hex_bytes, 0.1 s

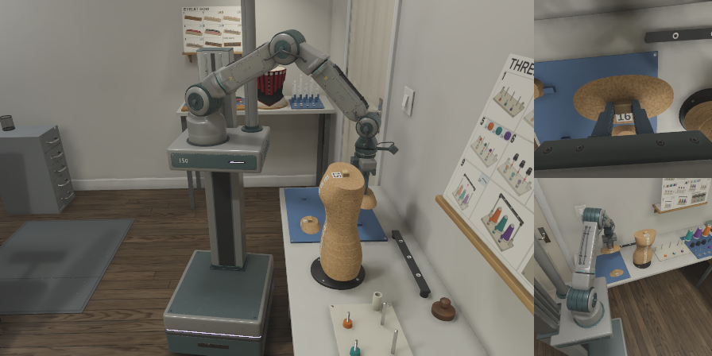R 313 596 1187, 0 100 0, 1 0 -100, 27. Base. Camera 740, -1 42 91, 100 2 0

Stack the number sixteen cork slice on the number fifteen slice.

7EE8266DF800800800D89800800800
